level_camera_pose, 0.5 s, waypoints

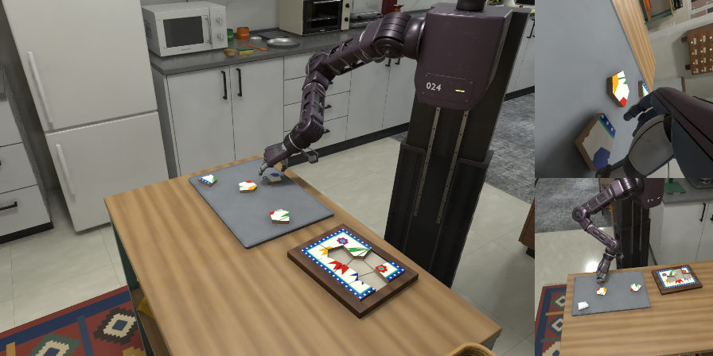R 4 637 1143, -16 88 45, -95 0 -32, 43, tips 13 1 104, 12 78 105, 6 36 62, -8 34 55, -18 33 50. Base. Camera 683, -1 50 87, 100 2 0
R501659536484588545405500468043t500500500i500500500m500500500r500500500l500500500 B500500500

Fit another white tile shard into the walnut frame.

R501665536484588545405500468038t500506500i500495500m500500499
